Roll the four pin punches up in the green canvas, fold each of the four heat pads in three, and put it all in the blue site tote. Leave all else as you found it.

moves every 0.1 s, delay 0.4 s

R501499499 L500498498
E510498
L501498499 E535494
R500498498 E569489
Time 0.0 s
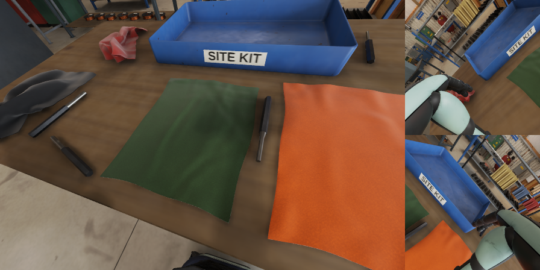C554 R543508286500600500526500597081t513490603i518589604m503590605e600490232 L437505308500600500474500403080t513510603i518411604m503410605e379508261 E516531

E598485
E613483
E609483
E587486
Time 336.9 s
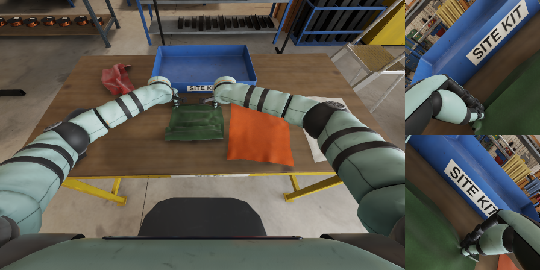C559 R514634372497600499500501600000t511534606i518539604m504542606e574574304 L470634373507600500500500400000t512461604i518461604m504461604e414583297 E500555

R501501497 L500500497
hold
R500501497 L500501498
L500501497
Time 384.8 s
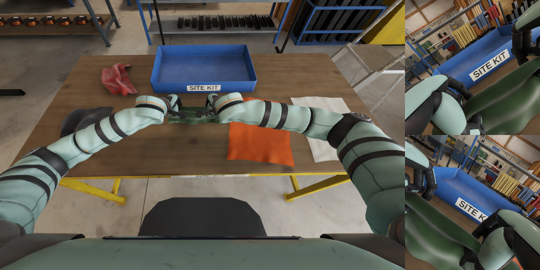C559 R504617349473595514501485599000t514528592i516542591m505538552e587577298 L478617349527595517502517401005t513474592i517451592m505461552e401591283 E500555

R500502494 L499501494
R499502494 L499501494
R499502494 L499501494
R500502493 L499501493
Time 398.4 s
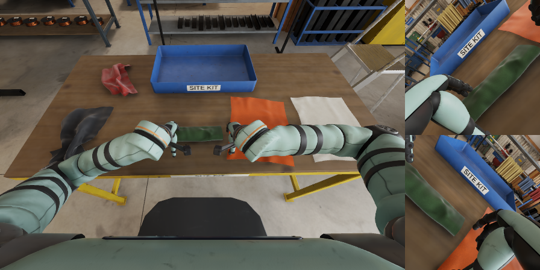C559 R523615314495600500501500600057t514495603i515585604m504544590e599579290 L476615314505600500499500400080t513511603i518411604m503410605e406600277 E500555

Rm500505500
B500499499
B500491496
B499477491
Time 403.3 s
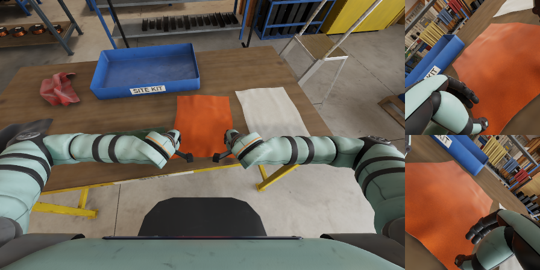C559 R522626314494600501501499600026t513519604i518556605m503558605e600585286 L476626314504600500499501400022t513476603i518444604m503440604e399583288 E500555

hold
hold
hold
hold
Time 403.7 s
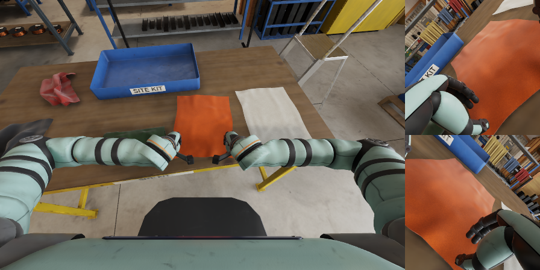C559 R522629314493600501501499600030t513518605i518560605m503560606e600586285 L476629314504600501500501400029t513482604i518440605m503440605e400585287 E500555

R500500500 L500500499500500501500
R500502500 L500502499
R499504499501500499500 L501503499e501499502
R499504499501500498500 L501504499501501501500
R500504499500500498500 L500504499
R500504499500500498500 L500503498500500501500
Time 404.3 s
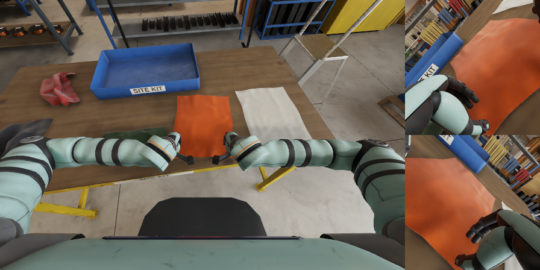C559 R522630314494600501501499600030t513518605i518560605m503561606e600586285 L476630314503600501500501400029t513482604i518440605m503440605e400585287 E500555

R499502499 L500502499
R499501499500500499500 L500501499
R500500499 L500500499
hold
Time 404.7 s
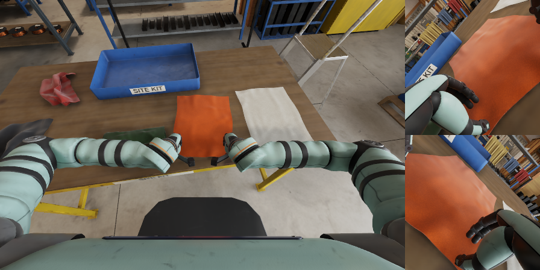C559 R522632314496600502501498600030t513518605i518560605m503561606e599587284 L476632314502600502499502400029t513482604i518440605m503440605e400585287 E500555

hold
hold
R500500499 L500500499
L500501499
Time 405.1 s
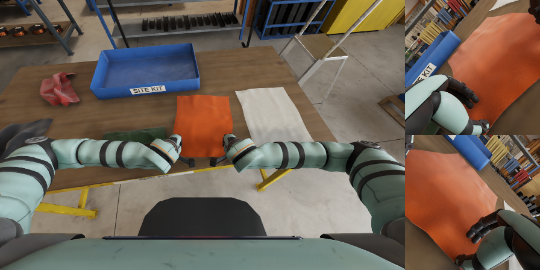C559 R522633314498600502501498600030t513518605i518560605m503561606e598588284 L476633314502600502499502400029t513482604i518440605m503440605e401586287 E500555

R500501499 L500502499
R500501499 L500502499
R500501499 L500503499
Lt500500501
hold
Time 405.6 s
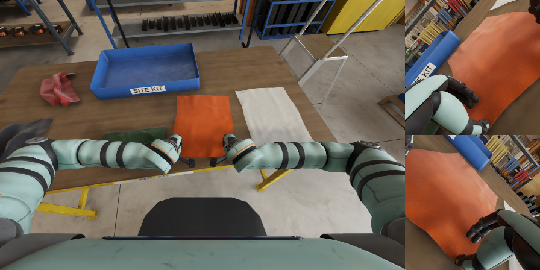C559 R522634314498600502501498600030t513518605i518560605m503561606e598588284 L477634314502600502499502400029t513482604i518440605m503440605e401586287 E500555

L499502499
L499502499m500500501
hold
L500502500
Rm500499499
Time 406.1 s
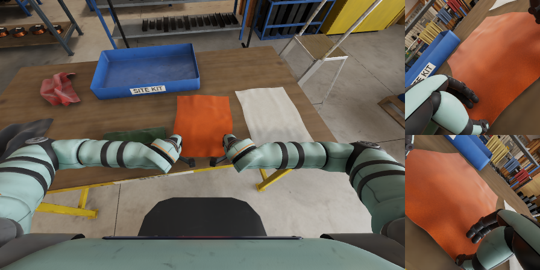C559 R522634314497600502501498600030t513518604i518560605m503561605e598588285 L476634314502600501499501400029t513481604i518440605m503439605e401586288 E500555

hold
Lt500501500m500499500
Rm500501500
Rm500501501
hold
Rt500502500i500497500m500498500 Lt500498500i500503500m500503500
Rt500505500i500494500m500495500 L499501499t500495500i500505500m500505500
Li500505500
R500502500i500494500m500495500 L500502499t500495500i500505500m500505500
R500501500t500505500i500494500m500495500 Lt500495500i500505500m500505500
Ri500494500m500495500 Lt500495500i500505500m500505500
Rt501505500i500494500m500495500 Lt500495500i500505500m500505500
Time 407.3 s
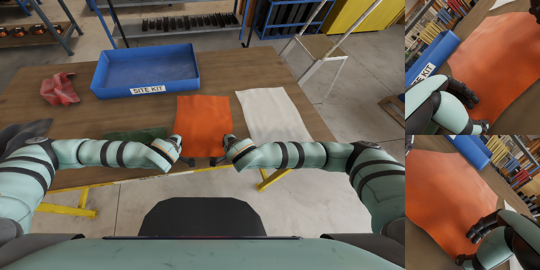C559 R522634314497600501500499600027t512519604i518558606m503559605e598588285 L476634314502600501499501400027t513481604i518442605m503442605e401586288 E500555

Rt501505500i500494500m500495500 Lt500494500i500506500m500506500
Rt500506500i500494500m500495500 Lt501494500i500506500m500506500
Rt500506500i500493499m500495500 Lt501498500i500506500m500506500
Rt500507500i500492499m500495500 L499502500i500506499m500506499
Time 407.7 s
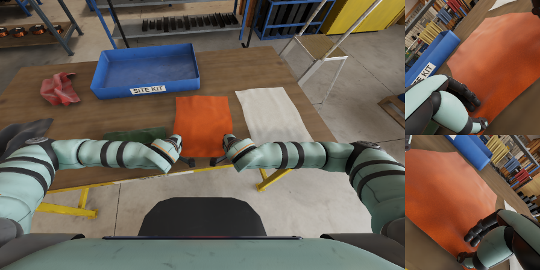C559 R522634314497600501500499600017t512522605i518551606m503553605e598588285 L477634314502600502499502400018t512478605i518448605m503447605e401586288 E500555

Ri500492498m500495500 Li500507499m500506499
Rt501502499m500495500 Li500506498m500506499
Ri499497499m500495500 Lm500505500
Rt501506499i499497499m500498500 L500501499t501491498m500501499
